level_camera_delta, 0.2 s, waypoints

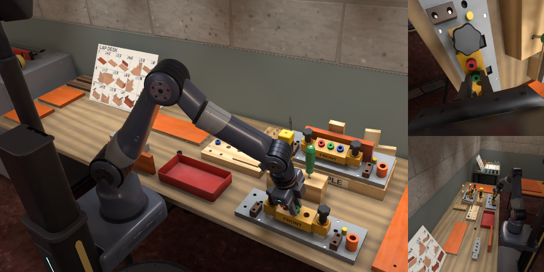R 199 806 810, 28 95 11, 56 -26 79, 20. Base. Camera 899, -5 55 84, 100 9 0

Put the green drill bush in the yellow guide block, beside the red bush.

R500503501499500498492 B500500500
